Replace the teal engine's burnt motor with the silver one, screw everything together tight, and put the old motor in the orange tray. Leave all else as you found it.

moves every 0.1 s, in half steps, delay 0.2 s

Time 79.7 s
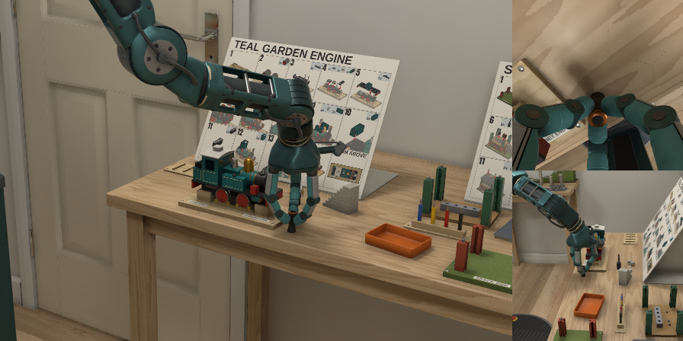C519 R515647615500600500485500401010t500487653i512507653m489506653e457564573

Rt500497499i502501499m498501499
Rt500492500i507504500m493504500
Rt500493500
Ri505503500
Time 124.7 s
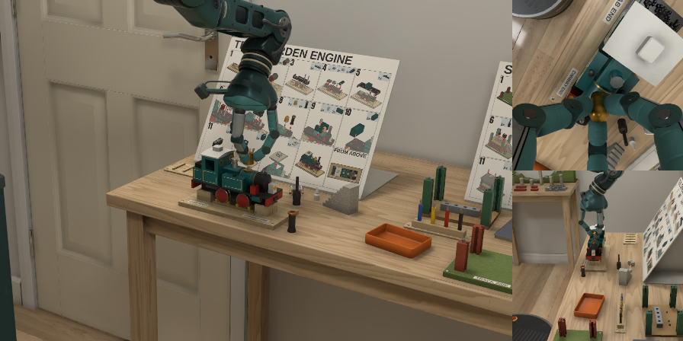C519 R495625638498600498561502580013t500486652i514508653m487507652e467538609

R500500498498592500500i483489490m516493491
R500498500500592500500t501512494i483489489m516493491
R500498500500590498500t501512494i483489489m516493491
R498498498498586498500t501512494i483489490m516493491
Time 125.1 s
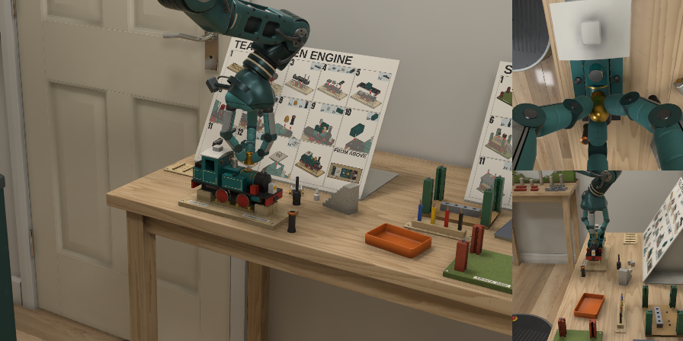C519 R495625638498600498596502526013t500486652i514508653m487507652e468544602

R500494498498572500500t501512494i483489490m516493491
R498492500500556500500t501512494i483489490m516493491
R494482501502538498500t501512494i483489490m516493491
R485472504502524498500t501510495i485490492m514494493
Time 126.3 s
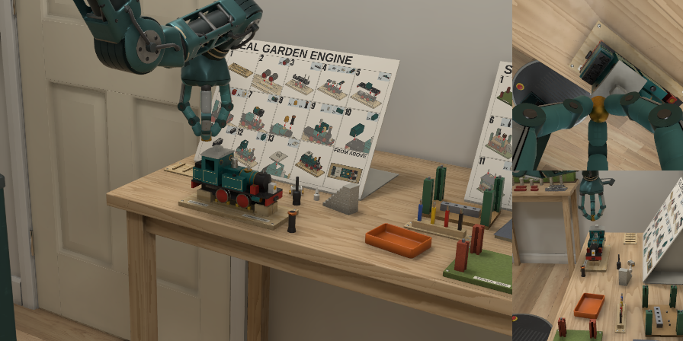C519 R470619648500600499589500454013t500486652i514508652m487508652e445564589

R455592549502504500500t501512494i484489490m516493491
R457590548502504500500t501512494i483489490m517493491
R468586535502504498500t501512494i483489490m517493491
R482576523t501512494i483489489m517493491
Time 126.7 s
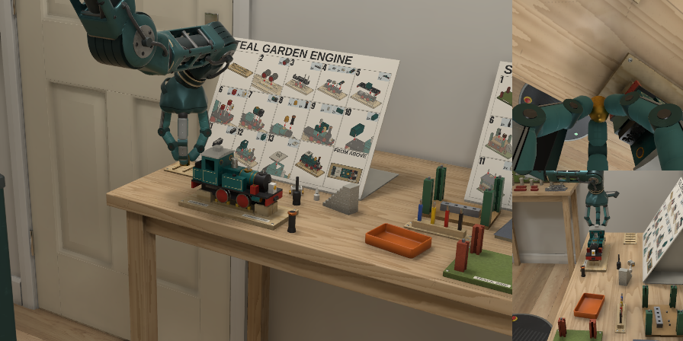C519 R460637658499600499587500451013t500486652i514508652m487508652e443561595

R494558511t501512494i483489489m517493491
R499536504t501512494i483489489m517493491
R502518498502500500500t501512494i483489490m517493491
R500506498t501510495i485490492m514495493
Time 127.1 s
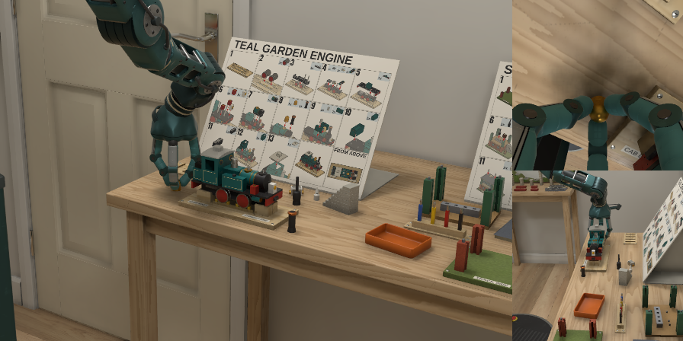C519 R457649661500600499587499450013t500486652i514508652m487507652e446555605

Rt501508496i488492493m511496494
Ri487491493m511496495
Rt501506497i490493494m509497496
Rt500502499i496498498m503499499
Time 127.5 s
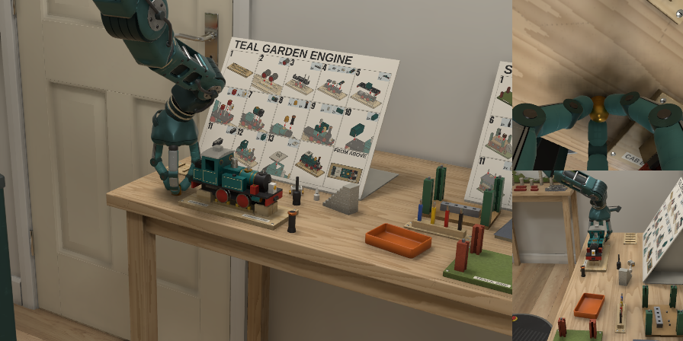C519 R457650661500600500587500450013t500486652i514508653m487508652e447554605

Rt500499500i501500500m499500500
Rt500499500
Rt500498500i501501500m499501500
Rt500498500i502501500m498501500
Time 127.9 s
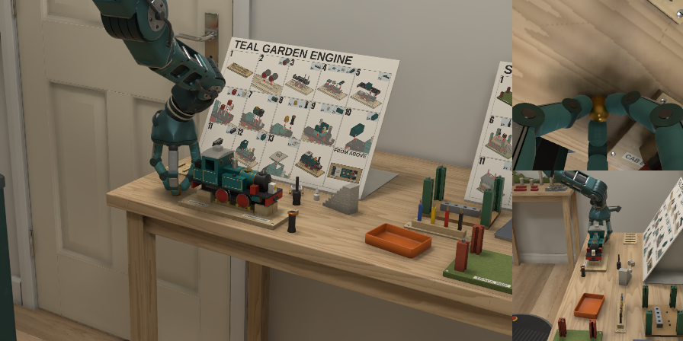C519 R457650661500600500587500450017t500484652i516509653m485508653e447554605

Rt500494500i505503500m495503500
Rt500494500m495503500
hold
hold
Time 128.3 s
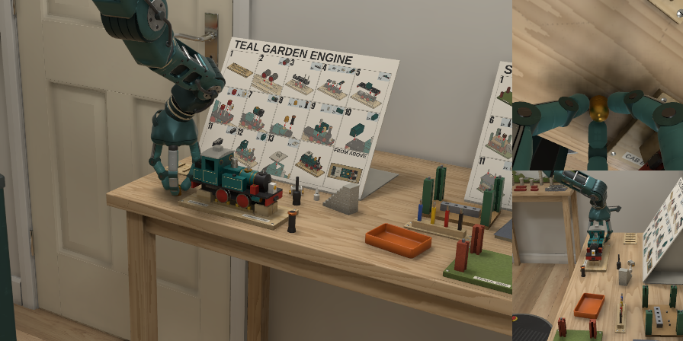C519 R457650661500600500587500450026t500479652i519511653m482511653e447554605

R500498500t500499500i500500499
R500484500
R500464500
R500434500
R500414498
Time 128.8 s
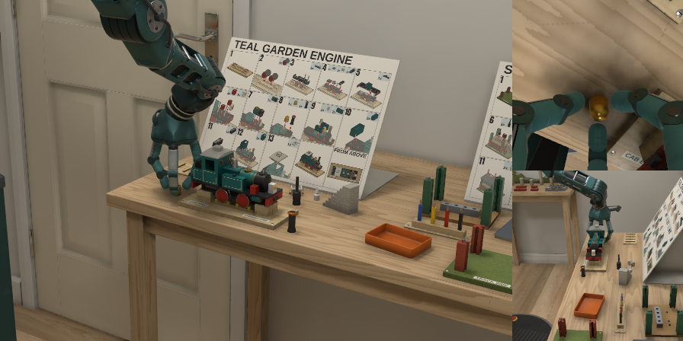C519 R457648661500600500587500450029t500477652i520512652m480512653e445557601

R503404496
R509410493
R525430484
R545454473500502502500
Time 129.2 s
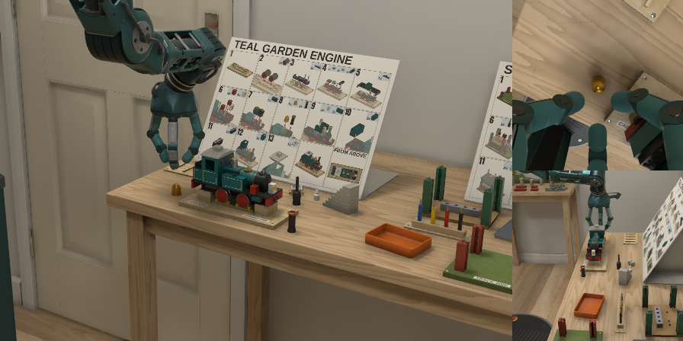C519 R458631660500600500587500450030t500477652i520512652m480512653e441563594

R568472457
R584478447498504500500
R589482444
R580484449498504500500
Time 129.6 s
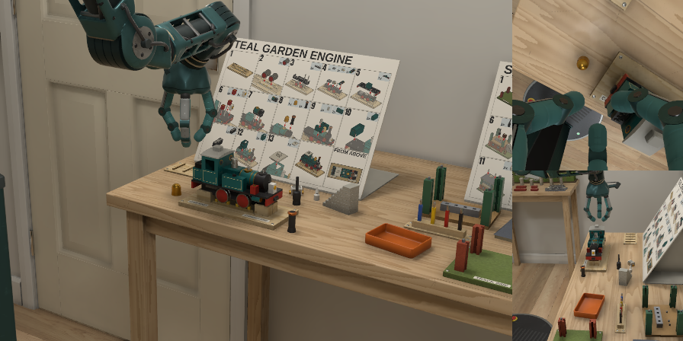C519 R468622654499600501586501449030t500477652i520512652m480512653e446563591

R562488460500502500500
R541492474
R520496487
hold
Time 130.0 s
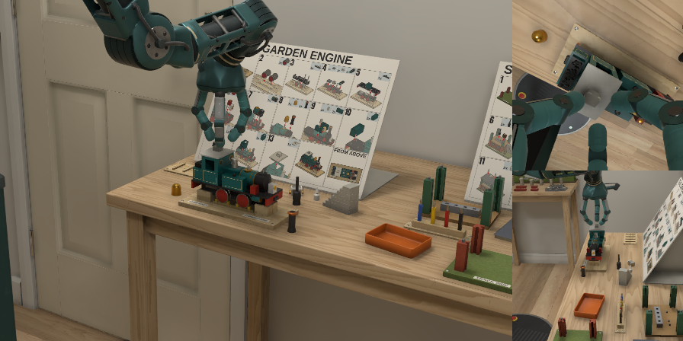C519 R483619644500600501585501447030t500477652i520512652m480512653e452561588

hold
hold
hold
hold
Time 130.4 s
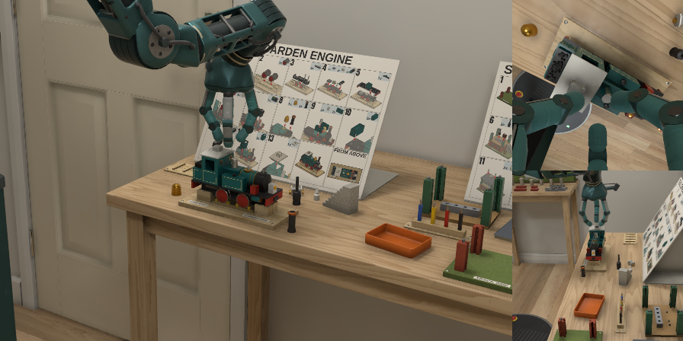C519 R485618643500600500585500447030t500477652i520512652m480512653e452561588

hold
R500500502
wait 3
Rt500497501i503502501m497501501
Rt500482505i515509505m485509504
Rt500460505i534520505m466520504
Rt500447500i544526500m455526500
